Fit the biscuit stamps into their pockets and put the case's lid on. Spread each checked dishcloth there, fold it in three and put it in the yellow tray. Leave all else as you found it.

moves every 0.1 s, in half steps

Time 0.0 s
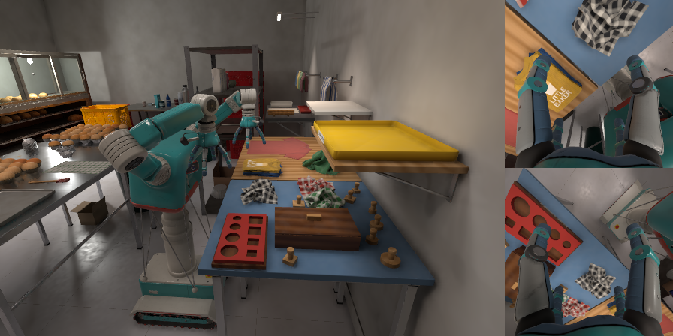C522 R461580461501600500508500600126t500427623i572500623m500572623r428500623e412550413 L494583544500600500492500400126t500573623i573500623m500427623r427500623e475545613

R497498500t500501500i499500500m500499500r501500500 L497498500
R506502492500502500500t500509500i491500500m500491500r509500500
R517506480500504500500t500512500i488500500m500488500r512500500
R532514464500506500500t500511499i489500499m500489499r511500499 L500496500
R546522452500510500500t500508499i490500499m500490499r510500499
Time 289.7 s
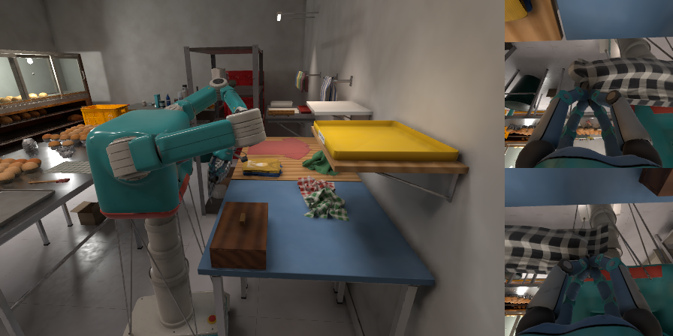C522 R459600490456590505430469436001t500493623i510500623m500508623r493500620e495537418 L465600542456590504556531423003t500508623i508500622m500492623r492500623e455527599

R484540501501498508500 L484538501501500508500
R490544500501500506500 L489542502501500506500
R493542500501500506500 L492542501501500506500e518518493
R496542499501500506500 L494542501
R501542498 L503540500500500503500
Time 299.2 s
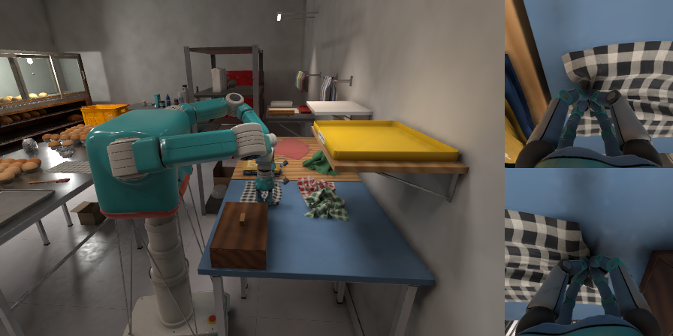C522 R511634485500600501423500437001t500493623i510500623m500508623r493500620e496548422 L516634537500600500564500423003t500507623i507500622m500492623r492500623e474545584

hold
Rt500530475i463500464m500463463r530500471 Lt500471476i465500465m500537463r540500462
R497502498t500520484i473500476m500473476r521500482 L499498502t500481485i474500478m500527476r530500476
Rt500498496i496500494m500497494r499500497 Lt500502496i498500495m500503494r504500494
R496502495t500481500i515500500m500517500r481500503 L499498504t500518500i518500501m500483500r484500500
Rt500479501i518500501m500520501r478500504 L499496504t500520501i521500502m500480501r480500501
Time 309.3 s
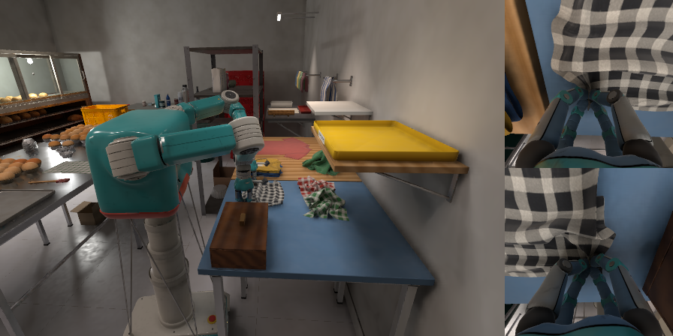C522 R489635487500600500423500437000t500494622i510500623m500507622r496500621e495545425 L494635538500600500568500427003t500508622i508500623m500492623r491500623e467543592

R503496500 L500498503
R504486501 L502488504500502500500
R507470500 L508472503500506500500i462500462
R507458500 L509458502500508500500
R510456500 L513454500500508500500
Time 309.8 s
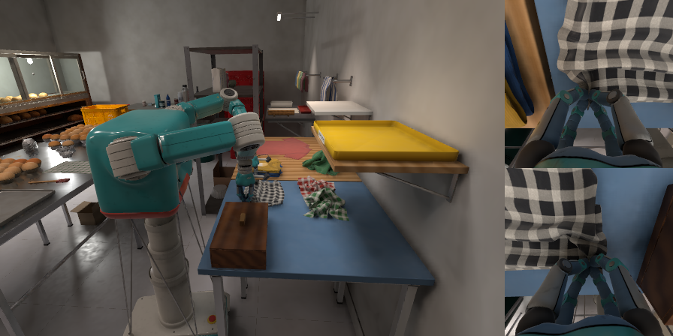C522 R491629488500600500423500437000t500494622i510500623m500507622r496500621e495542424 L496628538500600500565500424003t500508622i508500623m500492623r491500623e466540593

R514456501 L514456501499506502500
R520458500 L520458500
R521460499 L521460499
R522460497 L524460498
R524462498 L525462497
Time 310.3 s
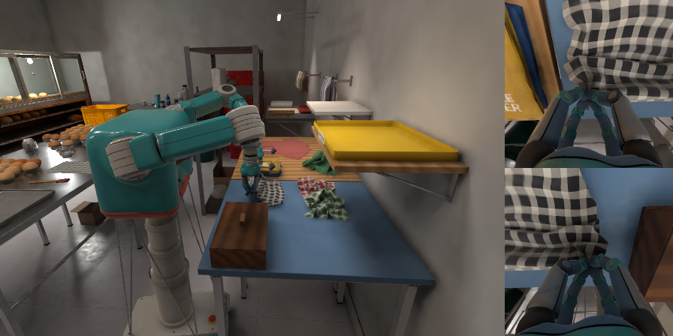C522 R497618487500600500423500437000t500494622i510500623m500507622r496500621e495536421 L502618538499600499564500423003t500508622i508500623m500492623r491500623e465535593

R524462498 L525464497
R525462497 L525464497
R525462497 L524462498
R524462498 L524462498
R524462498 L525462497e505482486
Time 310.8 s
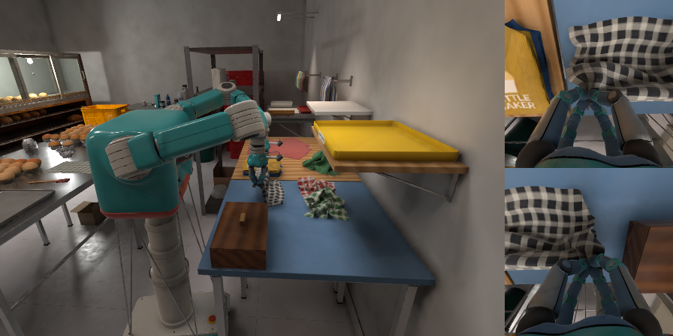C522 R504608487500600500423500437000t500494622i510500623m500507622r496500621e494532419 L509608537499600499564500423003t500508622i508500623m500492623r491500623e466532591

R525464497 L525462497
R525462497 L527462498
R524462498 L524464498
R524462498 L524462498501500498500
R525462497500500497500 L525462497501500496500
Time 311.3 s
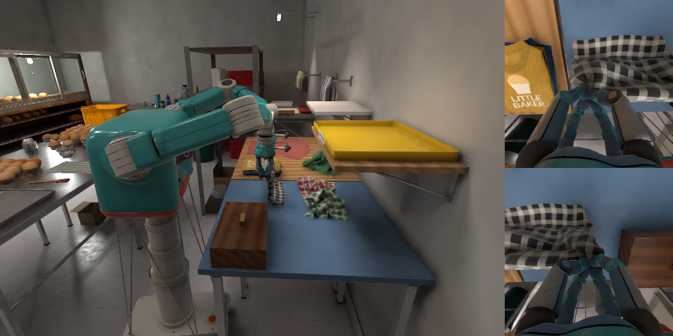C522 R512598486500600500423500437000t500494622i510500623m500507622r496500621e494529418 L516598537500600500564500423003t500508622i508500623m500492623r491500623e467528587

R525462497498500496500 L525462497
R524462498498500496500 L524462498500502497500
R524462498501500496500 L524462498501500496500
R525462497501500496500 L525462497499500494500
R525462497 L525462497
